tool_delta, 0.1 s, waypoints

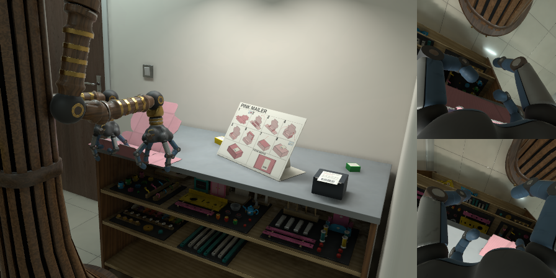R -186 573 1457, 11 98 -16, -57 20 80, 179, tips 0 -59 179, 76 0 160, 0 139 161, -34 0 132. L -481 609 1653, -10 99 -10, -69 -14 -71, 155, tips 0 34 183, 34 0 132, 0 -141 160, -34 0 132. Base. Camera 1447, 1 29 96, 100 -4 0

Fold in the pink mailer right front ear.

R447571484500501503501t500500500i507500504m499501499r501500500 L500503513487500500527t500539504i499500501m499509507r500500500 B500500500
